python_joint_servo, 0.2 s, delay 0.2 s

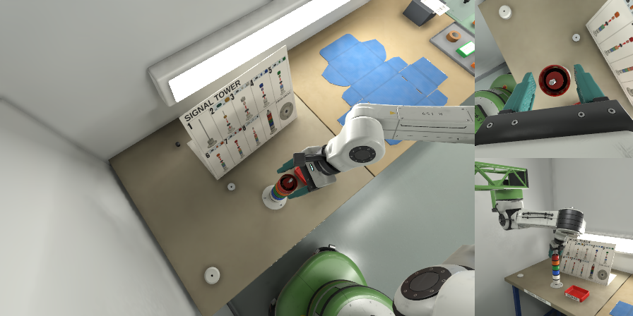R joints 99 93 -113 131 -82 47 -43, 603 -77 236, 21 45 -87, 91 -42 0, 64. Torso joints 497. Base. Camera 602 138 860, 22 -25 -94, -70 -72 2
arm.servo_j([1.733, 1.623, -1.964, 2.288, -1.431, 0.818, -0.751])
arm.gripper.move(0.064)
torso.move(0.497)
base.move(0.000, 0.000, 0.000)

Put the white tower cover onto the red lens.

arm.servo_j([1.791, 1.690, -1.866, 2.321, -1.303, 0.881, -0.822])
